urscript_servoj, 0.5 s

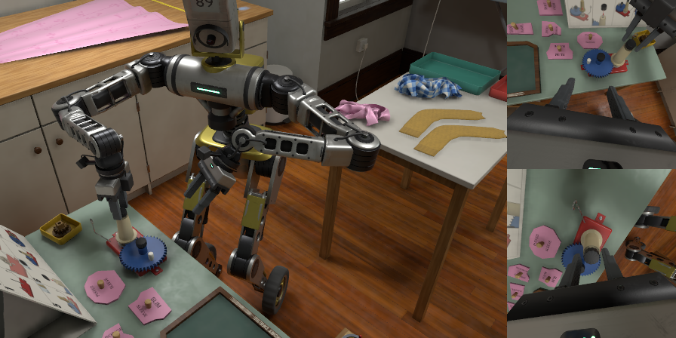R joints 81 25 -76 90 -98 100 137, 474 -88 134, 0 0 -100, -96 -28 0, 38. L joints 79 60 -78 135 63 -59 -143, 414 103 179, 50 -46 -73, -68 -73 0, 60. Torso joints 340. Base. Camera 1176 589 931, -74 -31 -59, -39 92 0
servoj([1.4158, 0.4393, -1.3255, 1.5622, -1.7154, 1.7447, 2.3838]) # right
rq_move(168) # right
servoj([1.3713, 1.0477, -1.3599, 2.3579, 1.0977, -1.0378, -2.4903]) # left
rq_move(116) # left
set_torso([0.340])
set_base([0.000, 0.000, 0.0000])

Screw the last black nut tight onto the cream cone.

servoj([1.4558, 0.4568, -1.2917, 1.5826, -1.6676, 1.7759, 2.2607]) # right
servoj([1.3716, 1.0470, -1.3599, 2.3581, 1.0975, -1.0386, -2.4898]) # left
set_base([0.000, 0.000, 0.0003])
